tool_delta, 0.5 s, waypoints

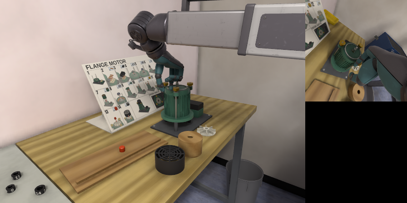R 47 186 678, -2 100 -1, 80 3 60, 9, tips 15 25 121, 16 63 122, 7 36 86, -9 32 78, -18 32 70. Base. Camera 1194, -1 33 94, 100 4 0

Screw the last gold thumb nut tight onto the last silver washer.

R505514500500500500509t500500500i499516500m500500500r500500499l500500500 B500500500
